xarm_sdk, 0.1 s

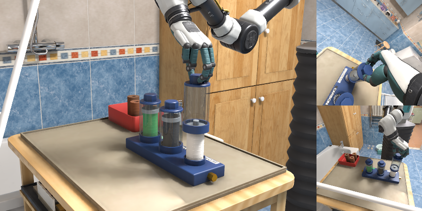R 580 -290 1076, 0 1 -100, 46 89 1, 30, tips 16 24 124, 25 68 125, 6 69 125, -10 43 56, -22 42 51. Base. Camera 1429 112 1244, -83 -50 -25, -52 85 0
arm.set_servo_cartesian([580.2, -290.3, 1076.5, 179.5, -0.4, 152.8])
arm.set_gripper_position(265)
arm.move_thumb(15.6, 23.6, 123.9)
arm.move_index(25.0, 68.2, 125.2)
arm.move_middle(6.5, 68.8, 124.8)
arm.move_ring(-10.0, 42.8, 55.7)
arm.move_little(-21.8, 41.6, 50.6)
base.move(0.0, 0.0, 0.0)

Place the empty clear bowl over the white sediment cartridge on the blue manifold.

arm.set_servo_cartesian([580.3, -290.9, 1050.6, 179.5, -0.6, 162.3])
arm.set_gripper_position(132)
arm.move_thumb(19.2, 61.5, 108.4)
arm.move_index(21.6, 48.6, 118.9)
arm.move_middle(5.5, 50.2, 116.8)
arm.move_ring(-10.4, 42.2, 55.9)
arm.move_little(-21.1, 40.8, 51.1)
base.move(-0.1, 0.0, 0.0)
